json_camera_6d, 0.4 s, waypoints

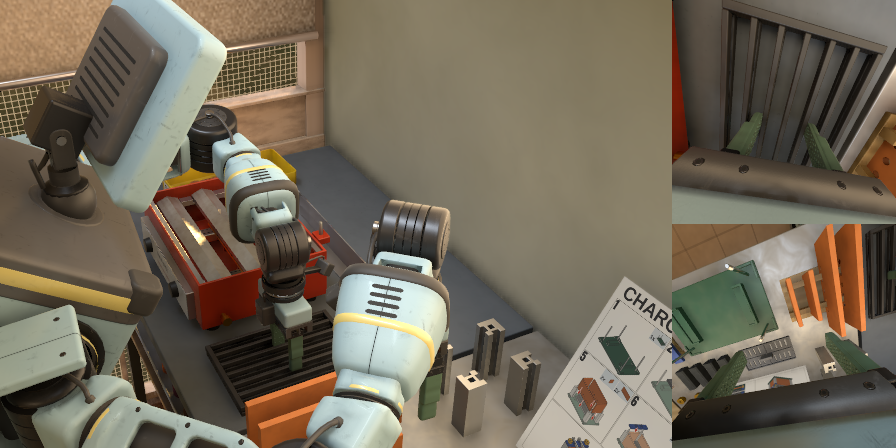R 85 189 1030, 0 85 53, -37 -49 79, 110. L -82 212 1396, 0 85 52, 46 46 -76, 60. Base. Camera 943, 0 -85 -53
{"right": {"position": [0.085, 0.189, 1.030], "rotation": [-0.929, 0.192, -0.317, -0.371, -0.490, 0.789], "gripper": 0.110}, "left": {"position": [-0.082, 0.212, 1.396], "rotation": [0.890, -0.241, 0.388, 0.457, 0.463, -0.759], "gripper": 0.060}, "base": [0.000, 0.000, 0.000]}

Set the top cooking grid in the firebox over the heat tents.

{"right": {"position": [0.085, 0.189, 1.029], "rotation": [-0.929, 0.192, -0.317, -0.371, -0.490, 0.789], "gripper": 0.110}, "left": {"position": [-0.081, 0.142, 1.354], "rotation": [0.889, -0.249, 0.385, 0.459, 0.463, -0.758], "gripper": 0.050}, "base": [0.001, 0.000, 0.000]}
